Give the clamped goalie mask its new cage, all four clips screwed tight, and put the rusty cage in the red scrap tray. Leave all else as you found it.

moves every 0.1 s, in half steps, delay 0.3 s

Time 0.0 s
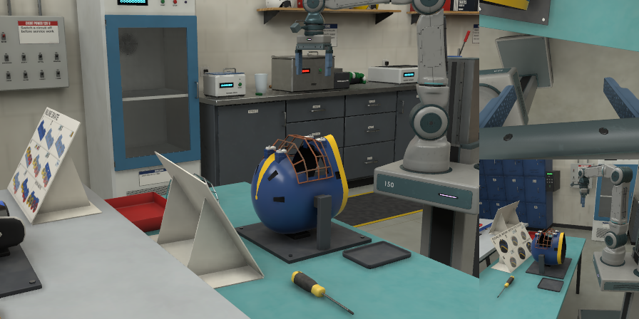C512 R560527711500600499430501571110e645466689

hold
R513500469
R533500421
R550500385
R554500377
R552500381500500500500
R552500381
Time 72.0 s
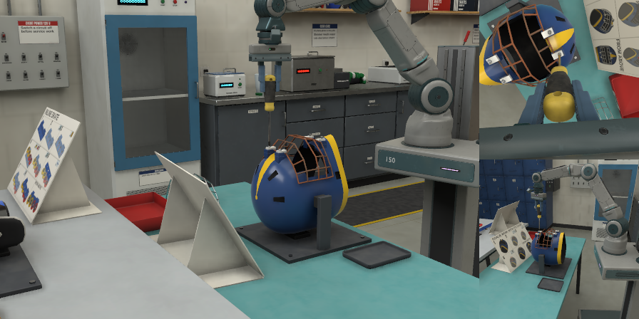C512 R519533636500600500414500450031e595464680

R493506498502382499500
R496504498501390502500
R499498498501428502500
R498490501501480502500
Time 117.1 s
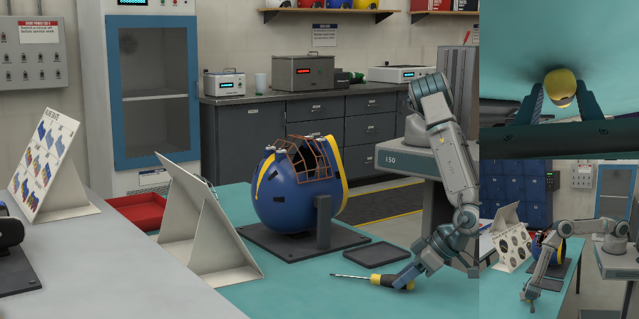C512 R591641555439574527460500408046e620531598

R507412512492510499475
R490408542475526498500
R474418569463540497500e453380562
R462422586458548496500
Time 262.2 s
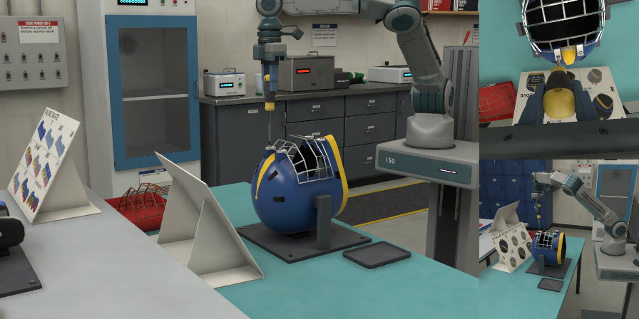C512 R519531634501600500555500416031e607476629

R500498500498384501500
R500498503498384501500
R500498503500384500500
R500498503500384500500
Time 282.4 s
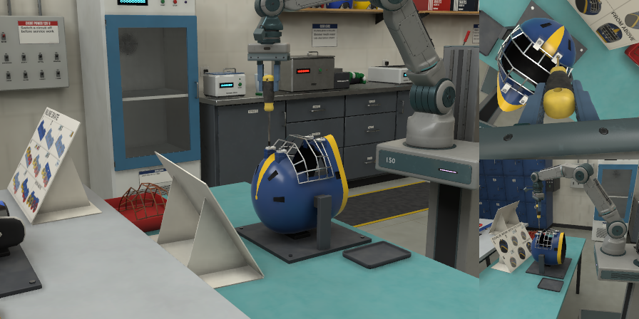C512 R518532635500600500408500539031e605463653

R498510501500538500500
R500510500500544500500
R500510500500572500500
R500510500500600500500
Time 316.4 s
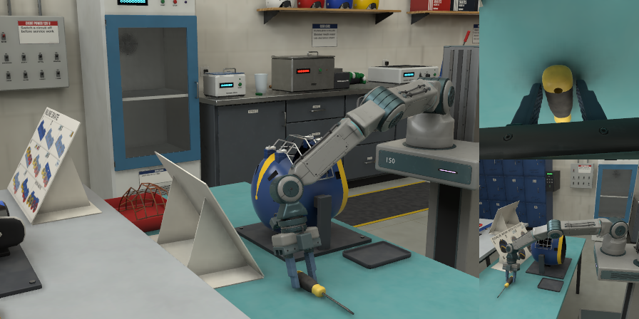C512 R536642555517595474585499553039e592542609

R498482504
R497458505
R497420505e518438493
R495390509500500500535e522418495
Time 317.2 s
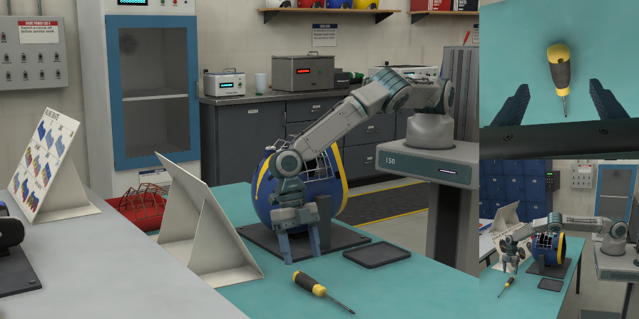C512 R534616558516595473585500552081e596524608

hold
hold
hold
R500500500
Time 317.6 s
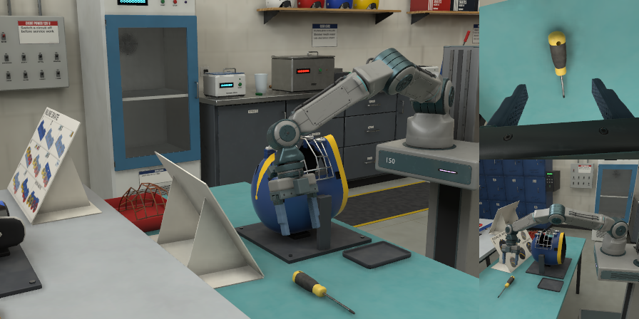C512 R534610558517595474585500553081e597517609

hold
hold
hold
hold
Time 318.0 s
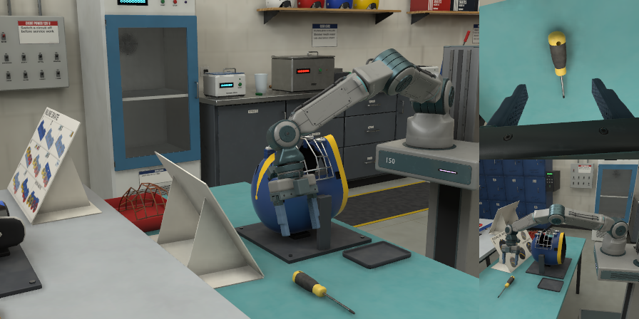C512 R534609558517595474585500553081e597517609

hold
hold
hold
hold
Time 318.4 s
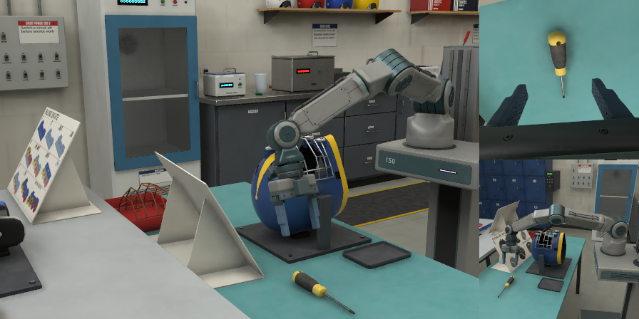C512 R534610558517595474585500553081e597517609

hold
hold
hold
hold
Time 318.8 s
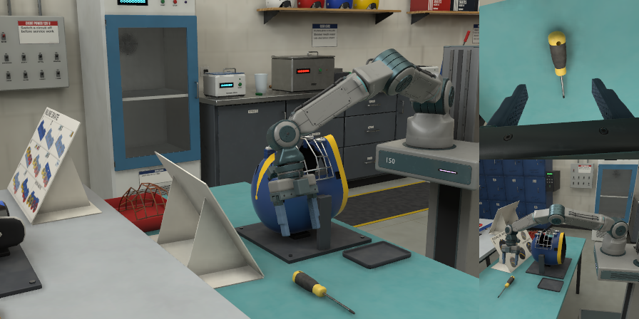C512 R534610558517595474585500553081e597517609

done
